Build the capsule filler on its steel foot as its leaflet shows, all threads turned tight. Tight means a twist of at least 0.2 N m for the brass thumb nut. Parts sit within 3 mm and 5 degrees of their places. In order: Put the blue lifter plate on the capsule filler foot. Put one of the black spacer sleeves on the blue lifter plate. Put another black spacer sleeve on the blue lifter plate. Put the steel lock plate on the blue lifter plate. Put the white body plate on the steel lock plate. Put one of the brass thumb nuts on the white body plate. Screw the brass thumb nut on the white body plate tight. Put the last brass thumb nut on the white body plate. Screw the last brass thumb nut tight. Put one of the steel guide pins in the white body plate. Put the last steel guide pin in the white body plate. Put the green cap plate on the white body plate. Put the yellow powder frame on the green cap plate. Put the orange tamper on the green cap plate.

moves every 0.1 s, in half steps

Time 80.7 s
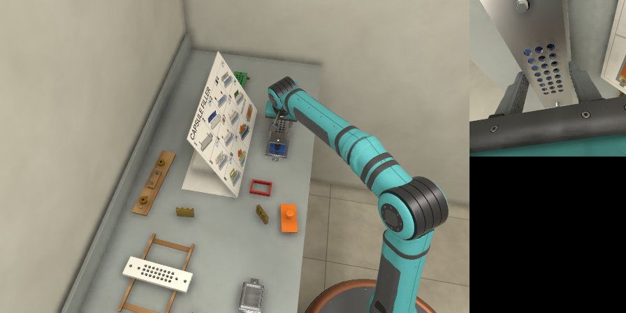C551 R543785518506594533402500519056

R503498493
R506498497
R506496499
R504494501
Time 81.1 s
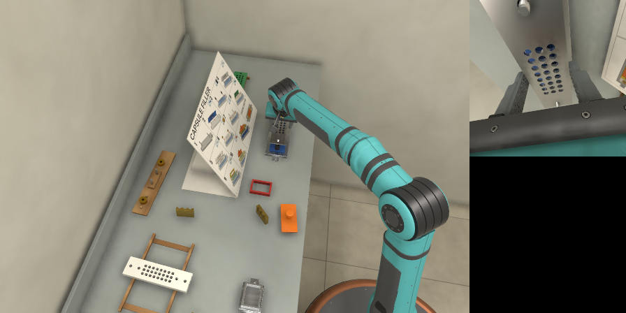C551 R543785517506594533402500519056

R502494502
R498494500
R498496498
R500502498
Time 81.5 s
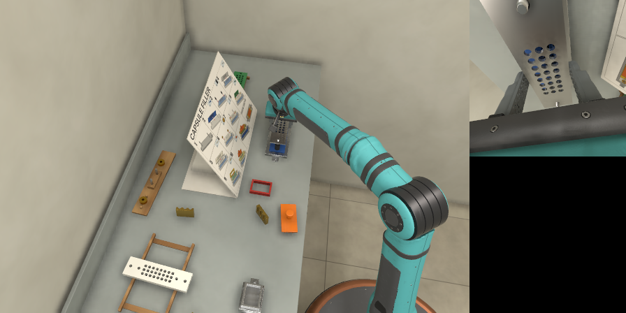C551 R543785518506594533402500519056

R504506497
R504510497
R504510497
R502510498
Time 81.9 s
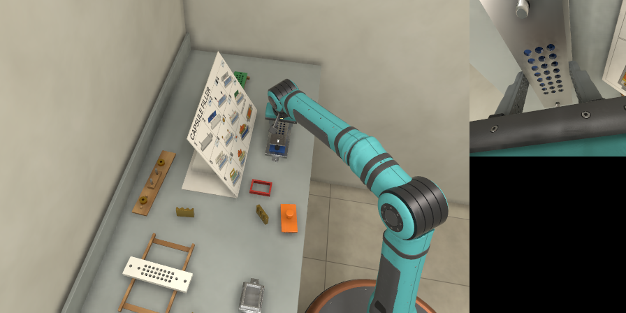C551 R543787517506594534402500519056

R502510498
R502508498
hold
hold
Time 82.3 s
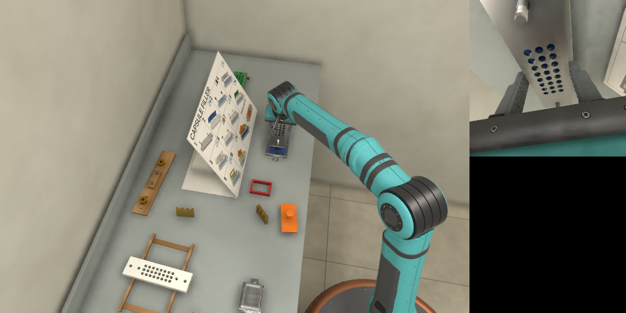C551 R543789517506594534402500519056

hold
R502500500500500500510
hold
hold
hold
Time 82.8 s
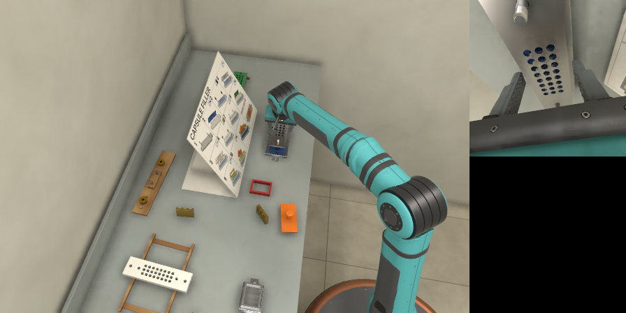C551 R543789518506594533402500519066

R504496497
hold
R502496498
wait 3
R501470496
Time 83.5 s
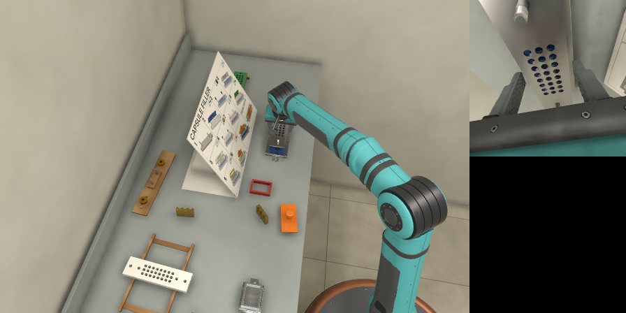C551 R543789517506594533402500519066

R498442488500496500500
R483418463500488500500
R465416433500478500500
R450428405500468500500
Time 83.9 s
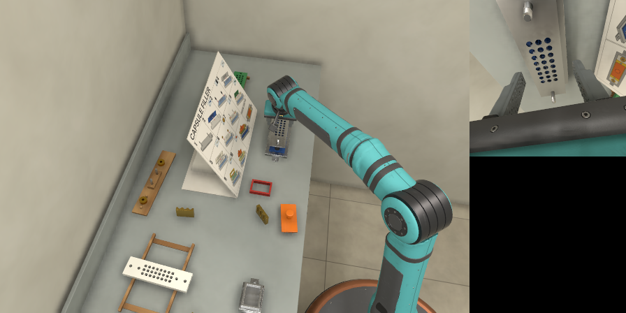C551 R542781514505594534401500515066

R441444389500462500500
R436460381500458500500
R433470378500458500500
R432476374500458502500
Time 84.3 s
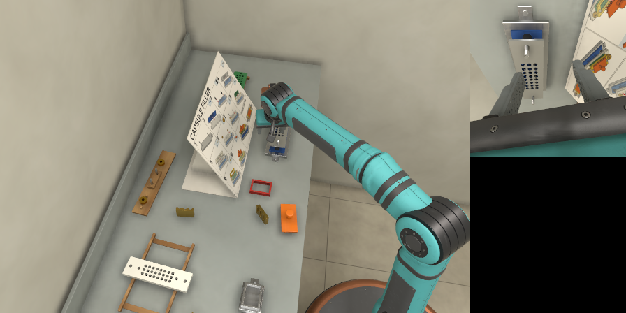C551 R530771494497594534400501491066

R432478373498458502500
R433482372498458502500
R431484374498460500500
R430486374499460502500
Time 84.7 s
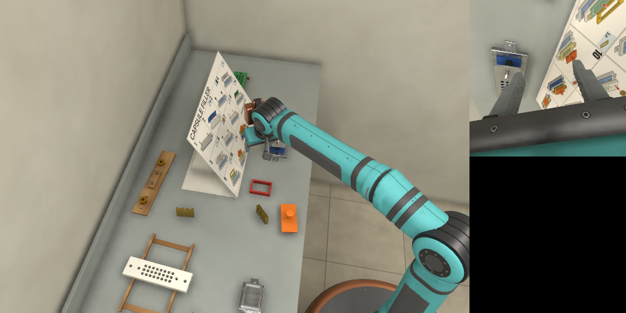C551 R519768473489594532406501467066

R427486375499462502500
R428490375499462502500
R427492374497464501500
R425496375497464501500
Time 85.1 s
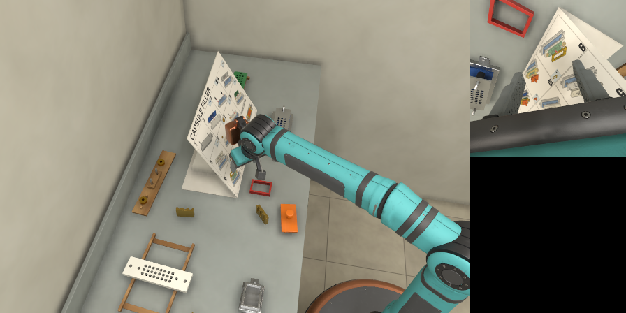C551 R506767453483594530415501448066

R422498375499466502500
R421504378499468502500
R419506378499470502500
R417508381499470502500
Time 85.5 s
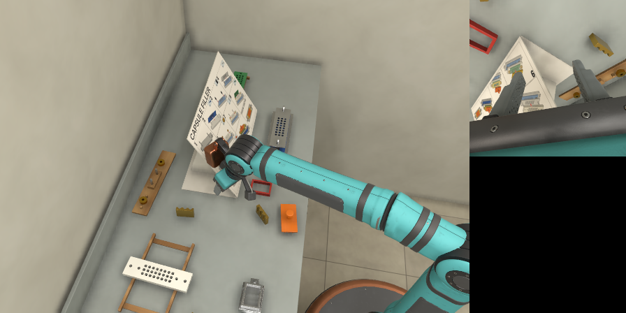C551 R493767433477594526426501433066

R415508382499470501500
R413510383499470501500
R411512386499470501503
R410514388498468501500
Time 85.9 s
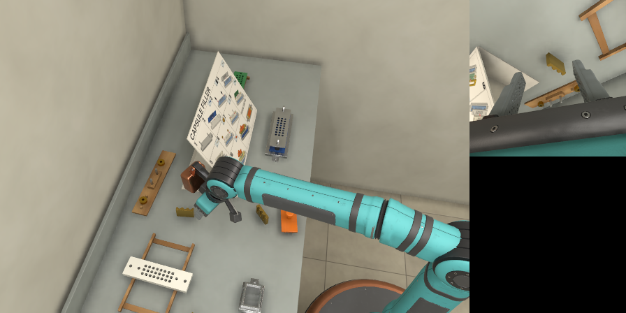C551 R479769414473594521439501421067

R408514389498468501503
R407516389498468501500
R406518389500468500500
R405522391500468500500
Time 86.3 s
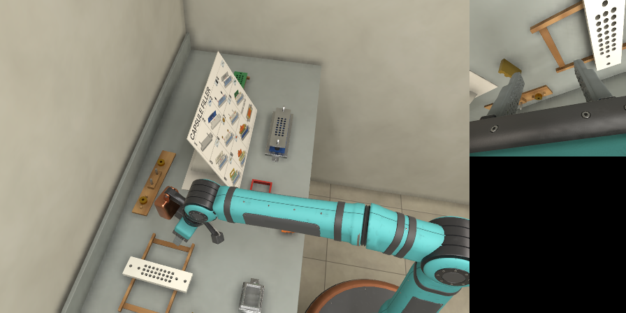C551 R465771398470594517452501412070

R406528393498468501500
R416546404498472501503
R428562419498476501500
R453568447
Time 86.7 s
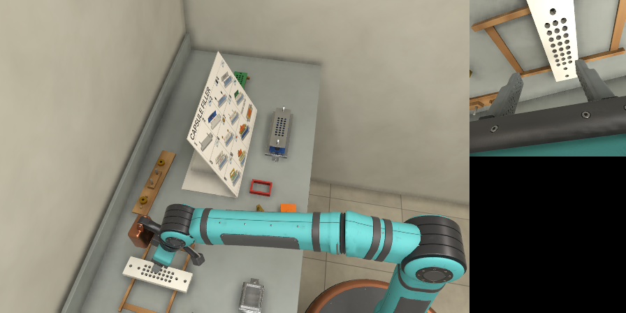C551 R449779380468594511469501405073

R476562472
R493540490
hold
R500506500
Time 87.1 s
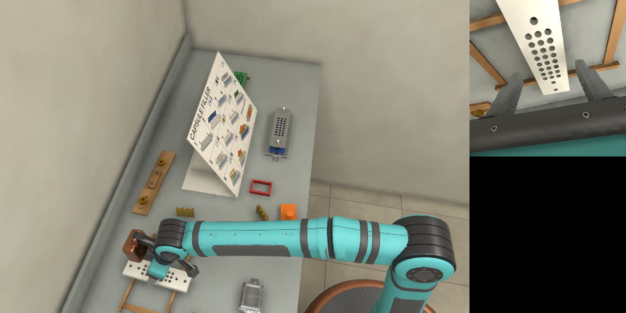C551 R446787376468594510472500404073

hold
hold
R502498499
hold
R502500499
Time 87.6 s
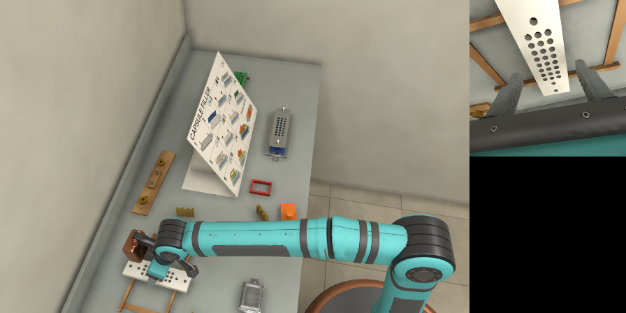C551 R446787376468594509472500404073

R502512499
R502528499500498500500
R502536499
R502534499
